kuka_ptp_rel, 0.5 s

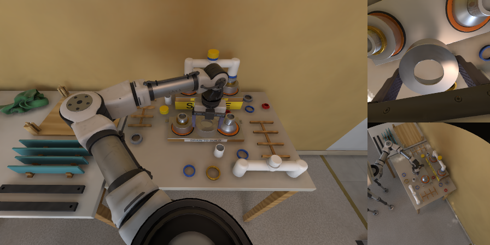R joints -53 96 88 116 -96 -90 116, 680 -36 927, 0 1 -100, 3 -100 -1, 93. Torso joints 632. Base. Camera 248 9 1421, 66 8 -75, 11 -99 0

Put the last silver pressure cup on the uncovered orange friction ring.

PTP_REL {A1 16.95, A2 1.43, A3 -0.02, A4 -17.25, A5 -1.38, A6 -2.03, A7 0.16}
GRIP(89.0)
